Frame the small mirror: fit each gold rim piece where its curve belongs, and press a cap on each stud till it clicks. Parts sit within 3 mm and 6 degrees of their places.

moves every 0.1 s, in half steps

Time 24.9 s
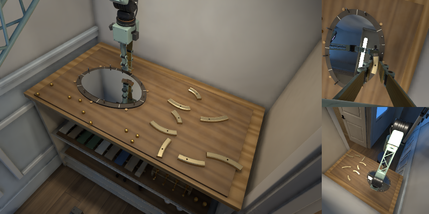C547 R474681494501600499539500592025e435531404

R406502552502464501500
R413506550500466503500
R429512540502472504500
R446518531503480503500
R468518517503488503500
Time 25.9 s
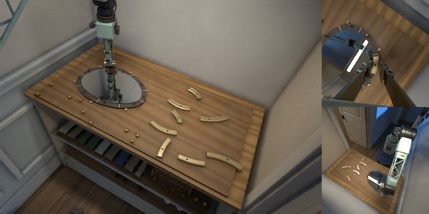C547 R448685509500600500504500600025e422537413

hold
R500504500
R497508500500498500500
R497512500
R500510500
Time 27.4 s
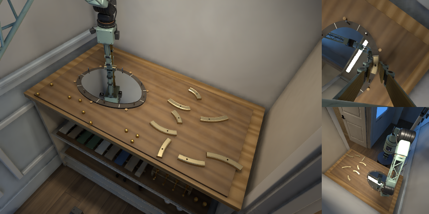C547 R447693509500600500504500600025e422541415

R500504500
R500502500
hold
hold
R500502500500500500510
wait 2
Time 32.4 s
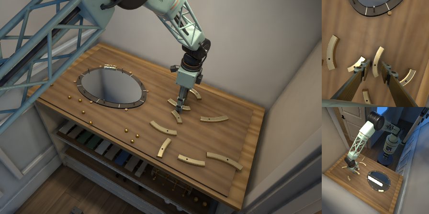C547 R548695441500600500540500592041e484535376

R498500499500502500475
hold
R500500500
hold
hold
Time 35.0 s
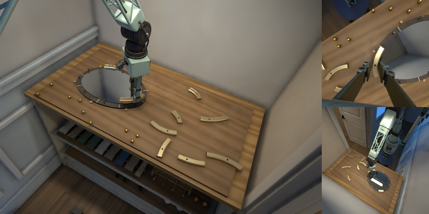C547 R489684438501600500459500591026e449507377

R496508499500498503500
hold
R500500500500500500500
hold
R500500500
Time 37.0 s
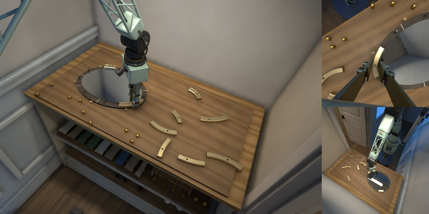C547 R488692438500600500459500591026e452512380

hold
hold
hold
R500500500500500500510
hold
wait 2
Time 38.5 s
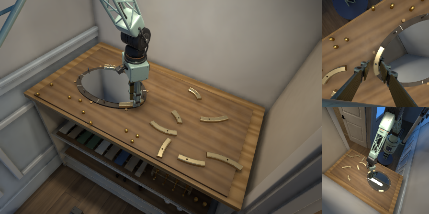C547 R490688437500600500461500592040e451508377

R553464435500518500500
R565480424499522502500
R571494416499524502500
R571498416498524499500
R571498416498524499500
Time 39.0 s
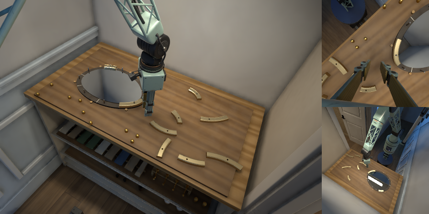C547 R507682416500600501480498598040e461502362

R571502416497524500500
R571502416497526500500
R570500418497526497500
R571500416497524497500
R570500415497524497500
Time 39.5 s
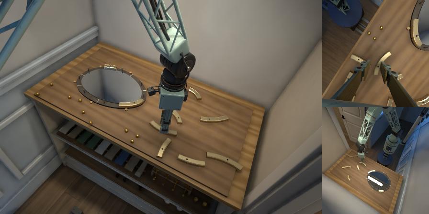C547 R526682393499600502504498600040e474501348

R571502416497524497500
R570502418497524497500
R567508421496522499500
R562512427496520499500
R550518442497518497500
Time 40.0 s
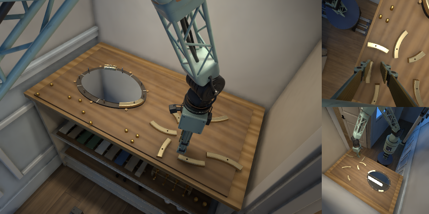C547 R545683371499600501525499597040e486504335

R537524458498512496500
R521524478498506496500
R508520491498504499500
R501510498
hold
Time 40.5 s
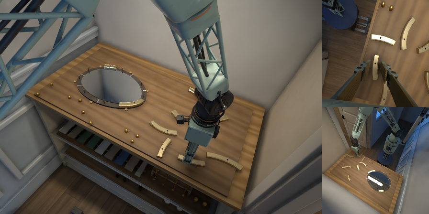C547 R550689365499600501532499595040e491507332

hold
R500500500
hold
hold
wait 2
R500508500
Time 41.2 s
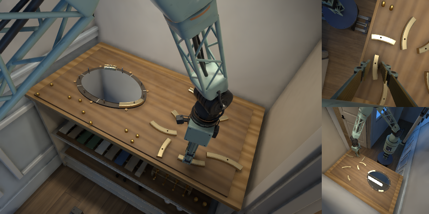C547 R550689365500600501532500595040e491507332

R500516500
R500524500
R498526499
R498522499
R500514500
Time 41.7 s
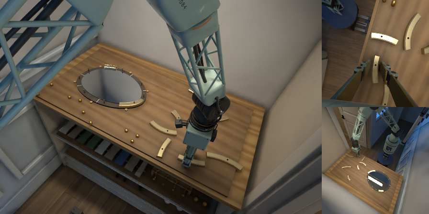C547 R550694365499600500532500595040e494511334

R500506500
hold
R500500500
R500500500498498499475
hold
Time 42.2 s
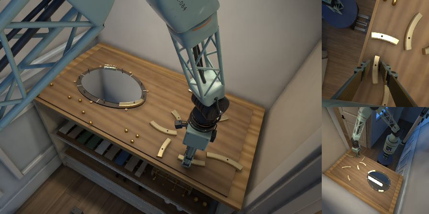C547 R550695365500600500531500595035e494511334

R500500500500500500500
hold
hold
hold
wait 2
R500488500
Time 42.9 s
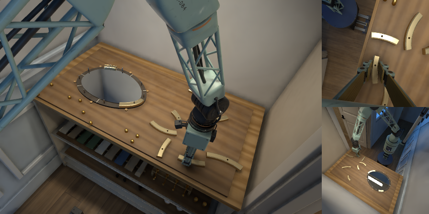C547 R550695365500600500531500595025e494511334

R497472503
R488452508
R475440518
R450446536
R429464553
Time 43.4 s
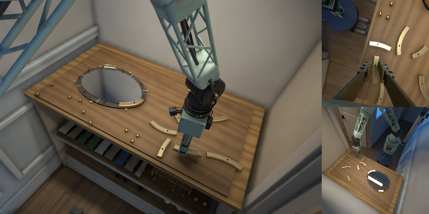C547 R542682370501600501532499595025e484502334

R419484561
R415494563
R415498562
R415500563502498504500
R415500563
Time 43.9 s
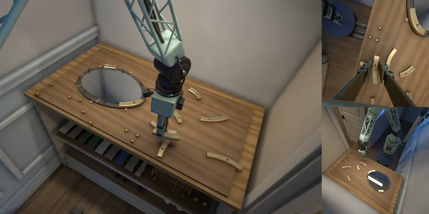C547 R519681387501600499531500595025e470497345

R414500564
R414500564
R415500563
R417500561502498504500
R417500564
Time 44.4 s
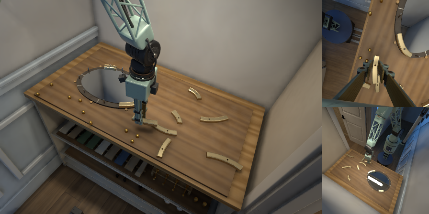C547 R496680404501600499530500595025e456495357

R417502564
R415502563
R415502563
R415500563502498501500
R417502564
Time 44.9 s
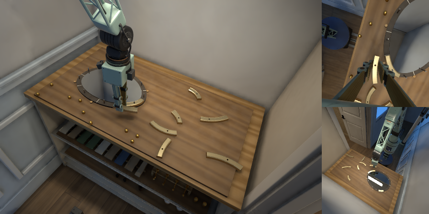C547 R475681420501600499529500596025e442495368

R417502564
R421504559
R427508554
R441514544
R458518533502498504500
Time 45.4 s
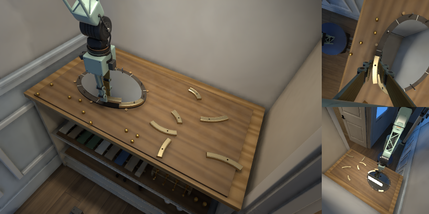C547 R454683436501600499529501596025e429498378

R476518519
R490516510503500503500
R496508502
hold
hold
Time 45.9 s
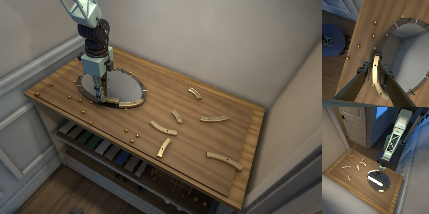C547 R451685437500600500528500596025e428500380

R502500501
hold
hold
R500502500
R502506501
R500510503
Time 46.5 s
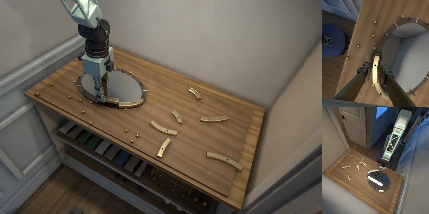C547 R451686437500600500528500596025e428501381

R499510502
R500510500
R501510498
R500510500
R498510499
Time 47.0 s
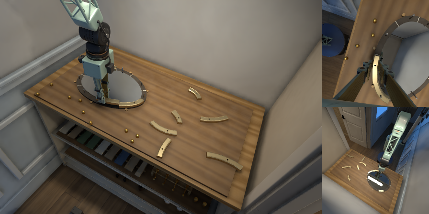C547 R451689438500600500528500596025e429502382

R500510500
R500510500
R500508500
R500508500
R500508500
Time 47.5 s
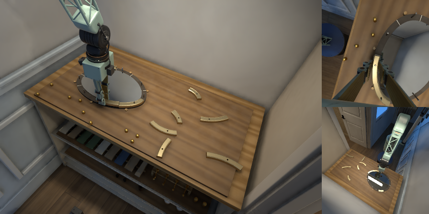C547 R451692438500600500528500596025e429504384

R500510500
R500508500
hold
hold
R500502500500500500510
hold
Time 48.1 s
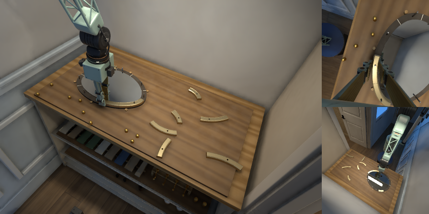C547 R451693438500600500528500596025e430505385

hold
hold
hold
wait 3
R500488500500500500505
R504474498
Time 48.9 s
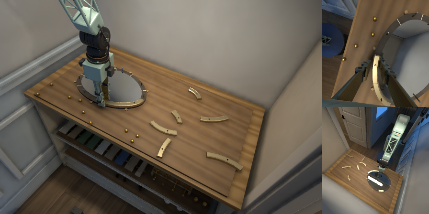C547 R451693438500600500528500596035e430504384

R523456488500502500500
R549452478
R573462464499502502500
R592480457
R602494451500502500500
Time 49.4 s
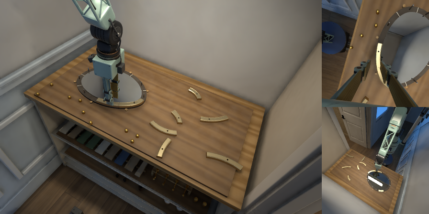C547 R466682431499600501530500595041e437498374

R600500450498504499500
R599500452
R599502452
R600502450500504497500
R599500452
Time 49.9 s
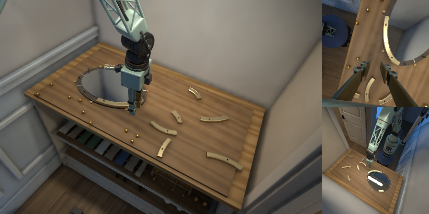C547 R494682417499600501533499595041e454500364

R600500450498502496500
R599502452498502496500
R596508455498504496500
R587512457
R569520466
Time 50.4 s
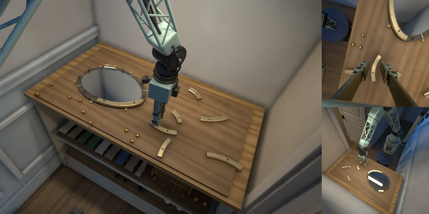C547 R520683404499600501535500594041e470504356

R551524475
R530526488498502496500
R512522495
hold
R500502500
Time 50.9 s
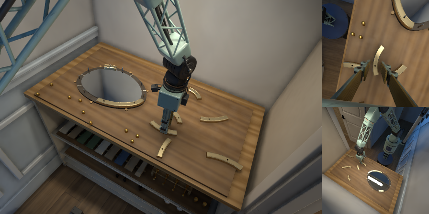C547 R527689401499600500536500593041e476508355

hold
hold
R498508499
R499516502
R499524502
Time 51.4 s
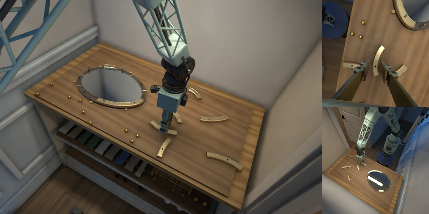C547 R527690401500600500536500593041e476509356

R499526502
R500522500
R500514500
hold
R500502500
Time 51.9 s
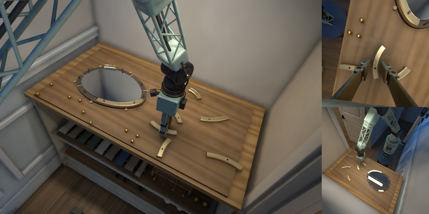C547 R527695401500600500536500593040e478512358

hold
R500500500500500500475
hold
hold
hold
hold
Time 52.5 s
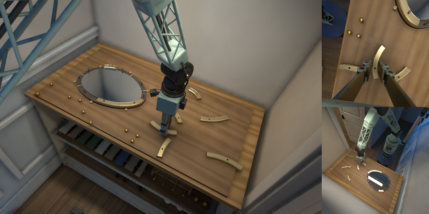C547 R527695401500600500536500593026e478512358

hold
hold
hold
R500486500
R497470503
R487448513500506500500
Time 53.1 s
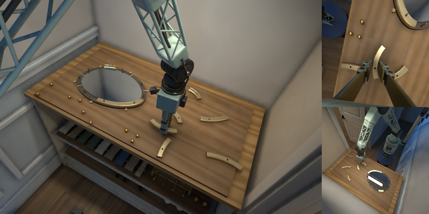C547 R527691401500600500536499593026e477510357

R473436524500514500500
R452446543499526502500
R438468557499534502500
R433488566499536502500
R430494567502538501500
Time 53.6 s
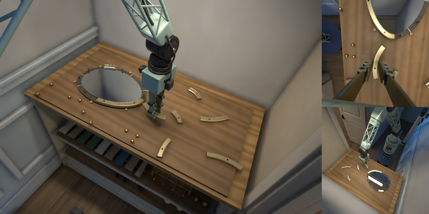C547 R514681413501600499558500581026e464503361

R430500564502538501500
R430502564503538503500
R430500564503538503500
R431500562503538503500
R431500565502538501500
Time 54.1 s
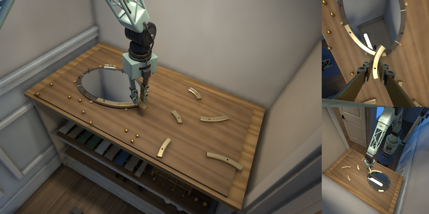C547 R493681433501600500586499552026e452503371

R431500565500538503500
R431500565502536504500
R432500564503536503500
R431500565503538500500
R431500562502538501500
